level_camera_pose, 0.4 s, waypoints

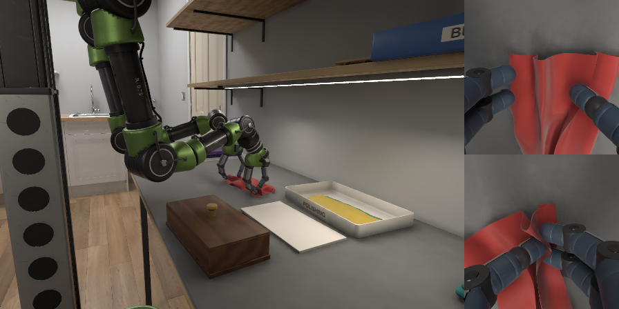R 87 327 985, -2 100 -1, -90 -2 -43, 0, tips 0 -4 144, 12 7 145, -12 6 147. L 2 317 1144, -2 100 -1, 90 2 43, 45, tips 0 32 145, 12 -30 146, -12 -30 146. Base. Camera 1147, 0 20 98, 100 -1 0
R522582496498600499410498457000t500500500i500500500m500500500 L501579536498600499590502543045t500500500i500500500m500500500 B500500500

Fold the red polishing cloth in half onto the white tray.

Rt500522487i500484492m500480490 L500576536498600499590502543045t500499500
